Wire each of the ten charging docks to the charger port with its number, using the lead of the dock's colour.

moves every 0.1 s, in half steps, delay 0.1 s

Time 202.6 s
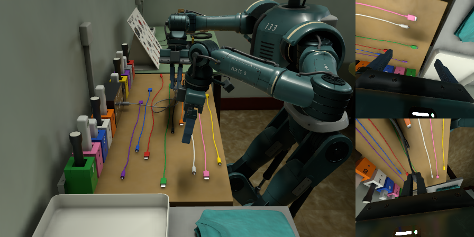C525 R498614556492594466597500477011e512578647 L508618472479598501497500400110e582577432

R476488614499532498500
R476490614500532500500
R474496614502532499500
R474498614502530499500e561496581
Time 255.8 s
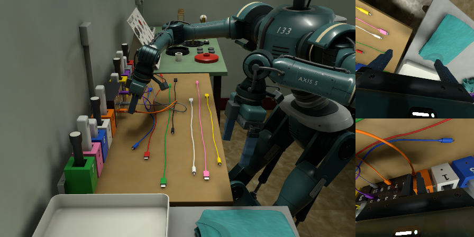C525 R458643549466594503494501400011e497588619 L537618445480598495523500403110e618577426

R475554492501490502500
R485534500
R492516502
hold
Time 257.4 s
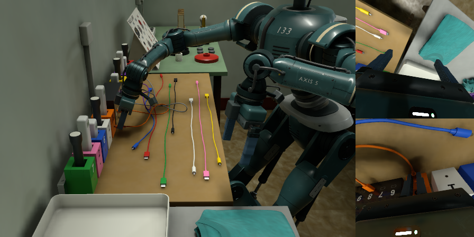C525 R449653549467594501500501400011e498592617 L537617445480598495523500403110e619577426

hold
R478500504
R472500503
R472500503
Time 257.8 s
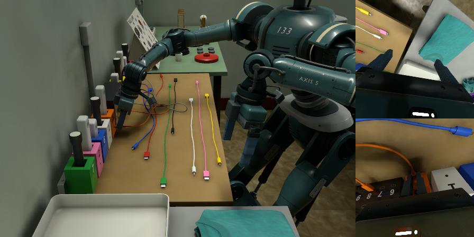C525 R448653550468595501500501400011e498592616 L537617445480598495523500403110e619577426

hold
hold
R488500503
R497500503
R501500502
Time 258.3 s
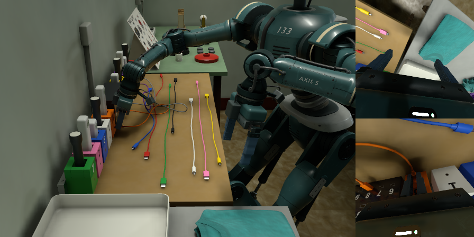C525 R448653550467594501500501400011e498592617 L537618445480598495523500403110e618577426

R503500503
hold
hold
R502498501500502500515
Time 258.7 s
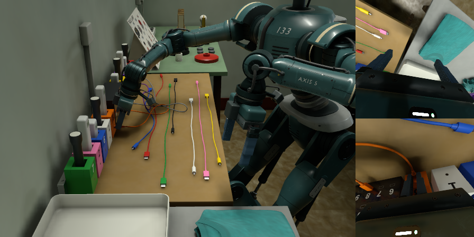C525 R448653550466594500500500400011e498592617 L537618445480598495523500403110e618577426

hold
hold
hold
R502496501
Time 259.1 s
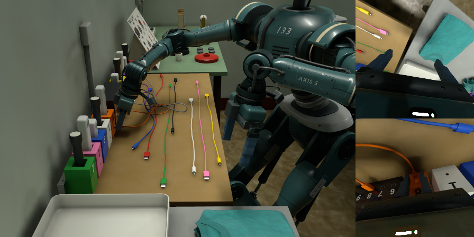C525 R448653550466594500499500400026e498592617 L537618445480598495523500403110e618577426

R512474505
R523448515
R534432536500504500500e501462549
R543430561500510500500e507464566
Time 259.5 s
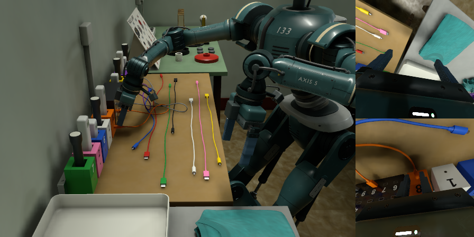C525 R452644553465594501499500400026e498588623 L537618445480598495523500403110e618577426

R547444583499522498500e516476576
R546460595499532498500e524484583
R542478605501536498500e527486580
R539486610502536499500
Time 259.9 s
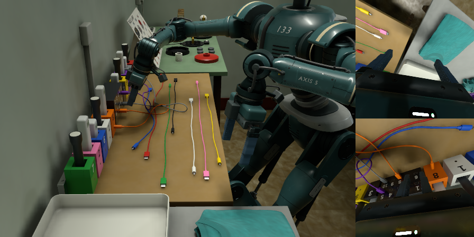C525 R461635569466594506482500402026e502583640 L537618445480598495523500403110e619577426

R538492612500538500500
R538496612499538498500
R536502613501538498500
R534504613501536498500
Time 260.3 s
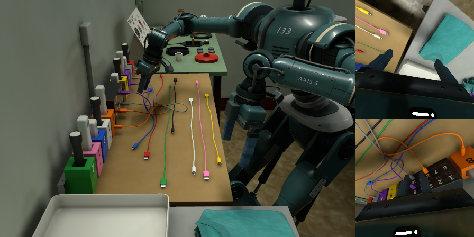C525 R468633593469594515457500410026e512582657 L537617445480598495523500403110e618577426

R534504613500536500500
R534504613500536500500
R533506611499536498500
R531508610499536498500
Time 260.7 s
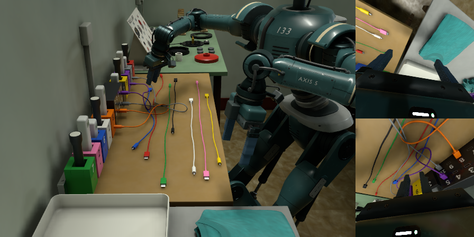C525 R476634619475594523432500426026e527580672 L537618445480598495523500403110e618577426

R532510612500536500500
R532510612502536499500
R532510612502536499500
R531510610500536500500
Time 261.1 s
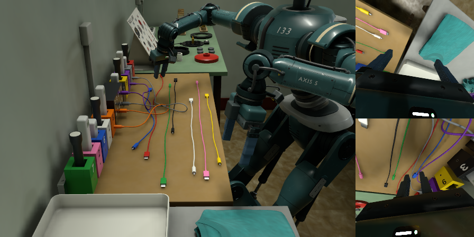C525 R483636643482594529415500447026e544576682 L537618445480598495523500403110e619577426

R533512609500538500500e571484525
R533514609500536500500e567492519
R532518607500536500500e564488514
R532520607500536500500e552486509
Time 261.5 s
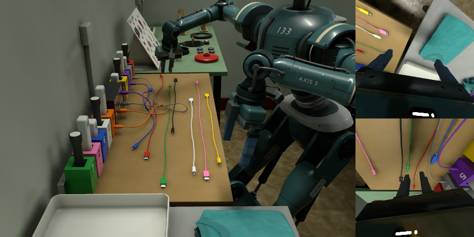C525 R489638663489594532405500468026e559573686 L537617445480598495523500403110e618577426

R530522600500536500500e541492506
R527522588500534500500e532492504
R523524571500528500500
R517520549500520500500
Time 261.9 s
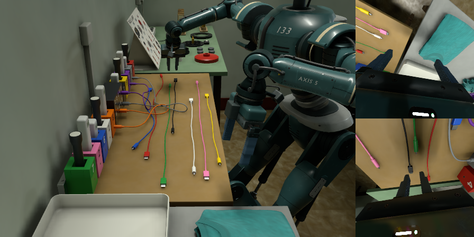C525 R495643683498594534400500493026e566571687 L537618446480598495523500403110e618577426

R509512525500512500500
hold
hold
R500500500
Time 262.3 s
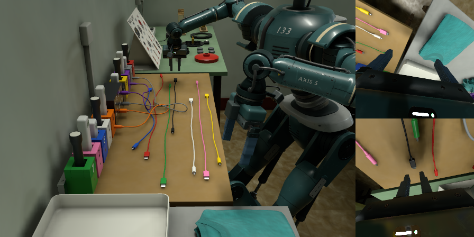C525 R497645688500594534400500501026e566571687 L537618445480598495523500403110e618577426

R500502500
R501520498
R500540494
R500552494
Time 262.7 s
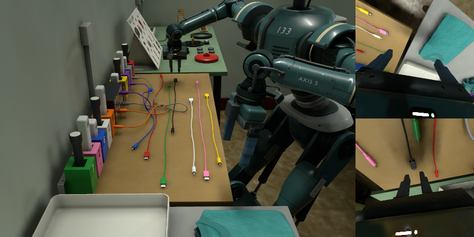C525 R497650687500594534400500500026e565571687 L537618445480598495523500403110e618577426

R500554494500498500500
R501544498
R499530498
R500516500
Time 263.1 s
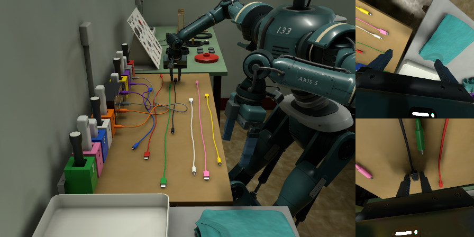C525 R497658687500594534400500499026e561571687 L537618445480598495523500403110e618577426

hold
hold
R500506500500500500474
hold
hold
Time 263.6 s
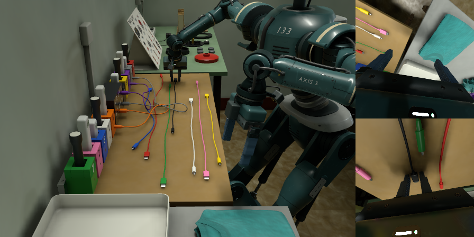C525 R498658687501594535400501500017e561571687 L537618445480598495523500403110e618577426

hold
R496500499
R496478499
R497448497
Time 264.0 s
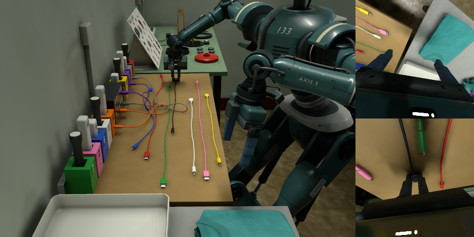C525 R497657687500594534400500499016e562571687 L537618446480598495523500403110e619577426

R498414492500492500500e536496505
R496396486500482500500e536498503
R494390477500472500500e532498502
R492392463499466498500
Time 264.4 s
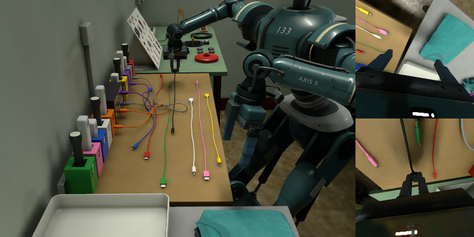C525 R496637684496594534401500488016e569570687 L537618445480598495523500403110e618577426

R486400446499462498500
R481414428502462499500
R477432411502462499500
R473448399500462500500
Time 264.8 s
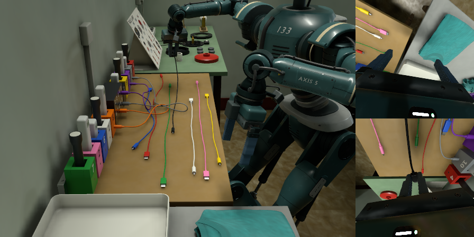C525 R493620672488594533406500465016e566571687 L537618445480598495523500403110e619577426

R471466392500462500500
R469478390500462500500
R468486386499462498500
R468492386500464500500
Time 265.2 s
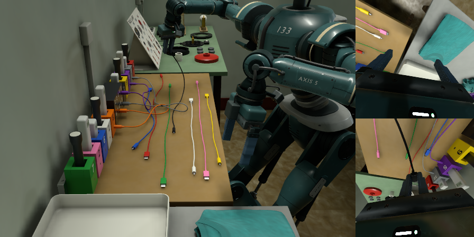C525 R487613649480594528420501440016e550573684 L537618445480598495523500403110e619577426

R466496387500464500500
R466500387498462501500
R464504387498462501500
R462508388500462500500
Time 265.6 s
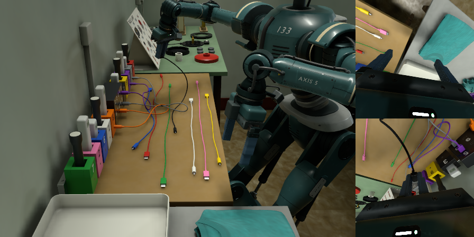C525 R480612625473594521439500421016e531577675 L537618445480598495523500403110e619577426

R458514389500462500500
R457520391500462500500e426512433
R452530397501464502500e437510434
R446538405499464502500
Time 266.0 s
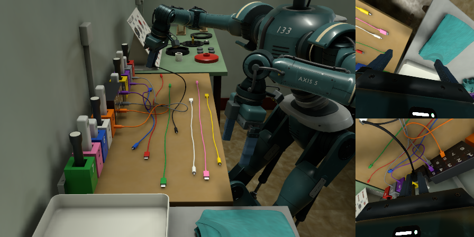C525 R470617599468594513466501406016e515580661 L537618446480598495523500403110e618577426

R443556418498462501500
R441570433500462500500
R446576450501466502500
R454576469499472502500
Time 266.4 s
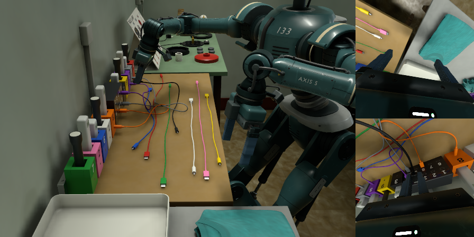C525 R458630584466594504492501400016e508586650 L537618445480598495523500403110e618577426

R467564486498484501500
R479548497
R490524501500498500500
R496508501
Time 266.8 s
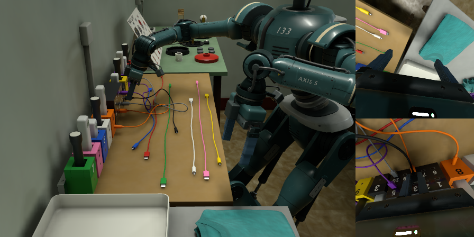C525 R453640582466594501499500400016e507590648 L537618445480598495523500403110e618577426

hold
hold
hold
hold
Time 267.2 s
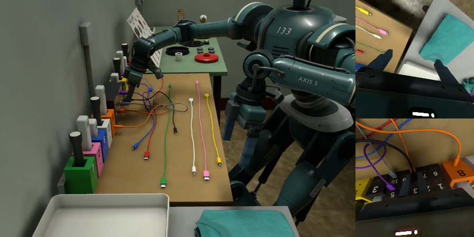C525 R453641582466594500500500400016e507590648 L537618445480598495523500403110e618577426

R496500509
R491502515
R487502512
R486500504
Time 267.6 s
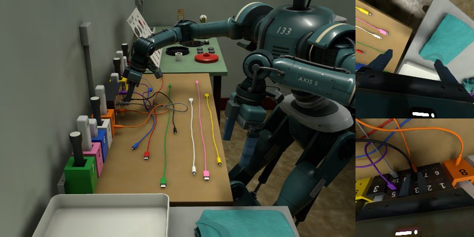C525 R452641584466594501500500400016e508590649 L537617446480598495523500403110e618577426

R485500500
R485500500
R485500500
R484500500
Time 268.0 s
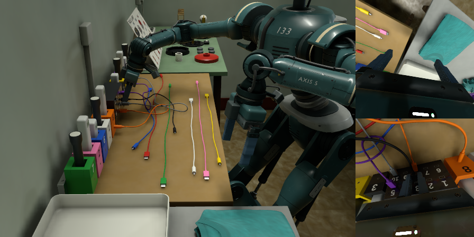C525 R449641584466594500500500400016e507590648 L537617445480598495523500403110e618577426

hold
R488500501
hold
hold
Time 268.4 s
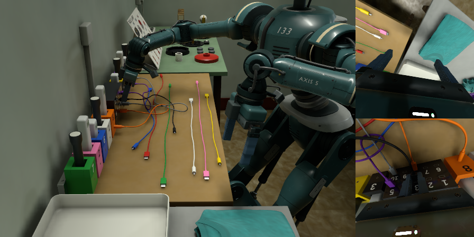C525 R449641584467595501500501400016e507590647 L537617445480598495523500403110e618577426

hold
R482500501
R473500501
hold
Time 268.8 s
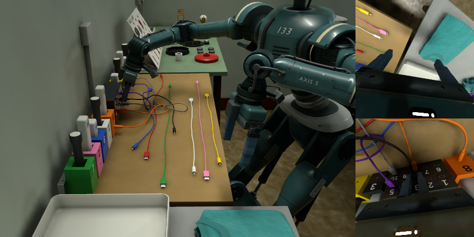C525 R448641584467595501500501400016e506590646 L537617445480598495523500403110e618577426

hold
hold
hold
R490500503e501494504
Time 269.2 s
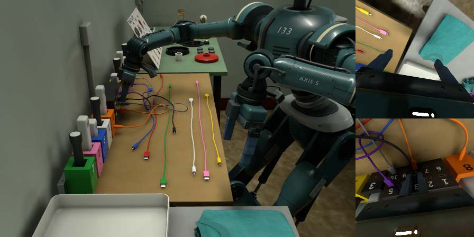C525 R448641584468595501500501400016e506590646 L537617446480598495523500403110e618577426

R496500501e502492506
R501500502
R502500501
hold
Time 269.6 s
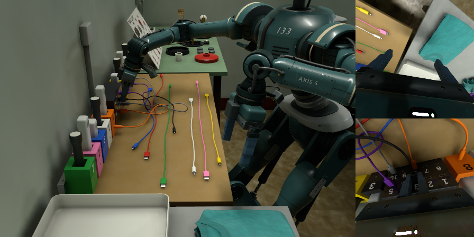C525 R448641584466594500500500400016e507589647 L537618445480598495523500403110e618577426

hold
hold
hold
hold
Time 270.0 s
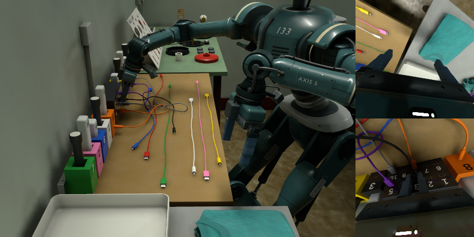C525 R448641584466594500500500400016e507589647 L537618445480598495523500403110e618577426

R504500501500502500510
hold
hold
hold
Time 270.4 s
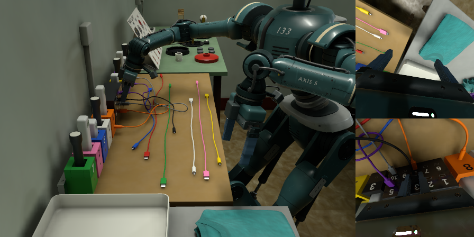C525 R448641584466594500499500400026e507589648 L537617446480598495523500403110e618577426

R502494499
R510474499
R518454497
R526452495500498500500
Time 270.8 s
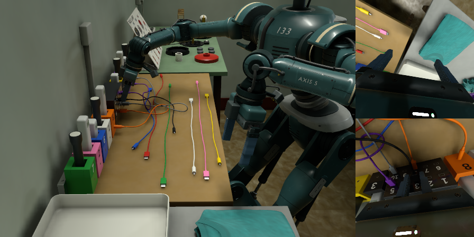C525 R450636584466594500499500400026e507587648 L537618445480598495523500403110e618577426

R529460492500494500500
R532470489500484500500
R533476485500474500500
R536488480502468499500
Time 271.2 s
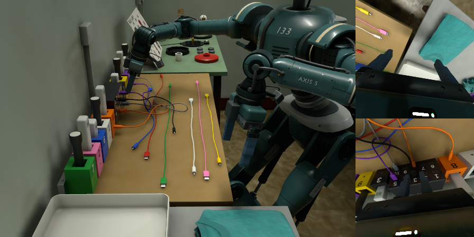C525 R456629582465594498507500400026e508585651 L537618445480598495523500403110e618577426

R538496478500464500500
R539502475500462500500
R539504475500462500500
R538506471500462500500
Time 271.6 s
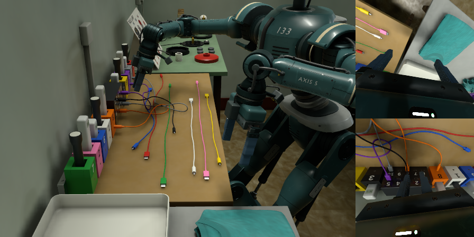C525 R464628577467594489533501406026e509586653 L537618446480598495523500403110e618577426

R536506472500464500500
R536508472500464500500
R536510472499462498500e500498500
R536512470501462498500e498498499
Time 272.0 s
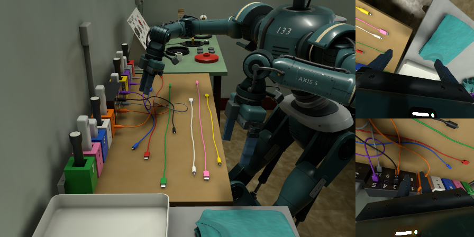C525 R473630571472594479560500420026e510586653 L537618445480598495523500403110e618577426

R534510470500462500500
R534512470500462500500
R534514472500464500500
R534518472500464500500
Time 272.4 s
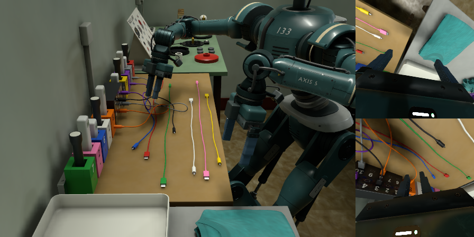C525 R480633565479594473580500440026e509587652 L537617445480598495523500403110e618577426

R534518472500462500500
R533520475500462500500
R533522475500462500500
R533524477500464500500
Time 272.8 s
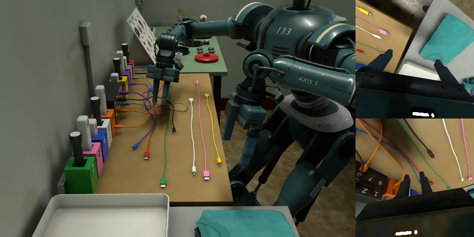C525 R486636560486594469592500461026e508589650 L537618445480598495523500403110e618577426

R533522477500464500500
R531524477500462500500
R530526480500464500500
R530526480500472500500
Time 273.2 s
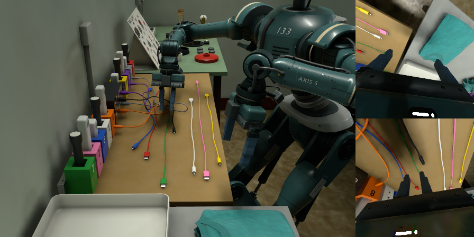C525 R493641555495594466599500487026e507592647 L537618445480598495523500403110e618577426

R526524483500480500500
R516514490
R505504497500496500500
hold
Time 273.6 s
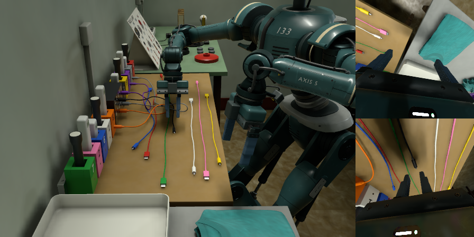C525 R497645552499594466600500499026e507594645 L537618445480598495523500403110e618577426

hold
R499520502500498500494e501498502
R501542504500496500500
R503554503500494500500
